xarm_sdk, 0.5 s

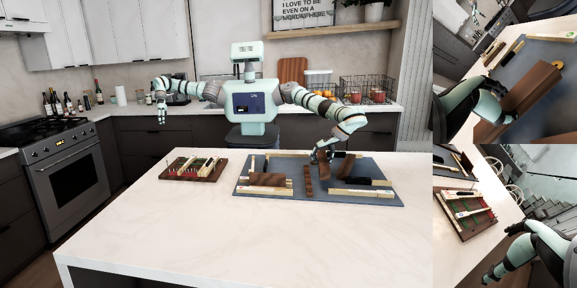R 408 -391 1121, 0 0 -100, 97 25 0, 81, tips 13 -10 103, 20 89 104, 5 90 105. L 577 379 995, 0 0 -100, -2 100 0, 31, tips 13 -18 104, 20 -61 105, 6 -62 105. Base. Camera 1667 286 1450, -90 -29 -33, -28 96 -8
right.set_servo_cartesian([408.1, -391.3, 1121.4, -180.0, 0.1, 104.6])
right.set_gripper_position(850)
right.move_thumb(12.7, -10.3, 103.3)
right.move_index(19.9, 88.9, 104.4)
right.move_middle(5.3, 89.8, 105.2)
left.set_servo_cartesian([576.6, 378.9, 994.9, 179.9, -0.1, -178.8])
left.set_gripper_position(329)
left.move_thumb(12.7, -17.7, 104.4)
left.move_index(19.9, -61.2, 105.4)
left.move_middle(5.7, -61.6, 104.7)
base.move(0.0, 0.0, 0.0)

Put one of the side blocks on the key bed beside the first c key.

right.set_servo_cartesian([407.9, -391.4, 1121.4, -180.0, 0.0, 104.6])
right.move_thumb(12.4, -10.4, 102.7)
right.move_index(20.0, 89.0, 104.4)
right.move_middle(5.7, 90.0, 105.0)
left.set_servo_cartesian([575.2, 357.0, 1025.4, 179.9, -0.1, -178.8])
left.set_gripper_position(171)
left.move_thumb(13.8, -32.7, 101.2)
left.move_index(18.9, -52.5, 103.6)
left.move_middle(5.4, -55.0, 102.8)
base.move(0.0, 0.1, 0.0)
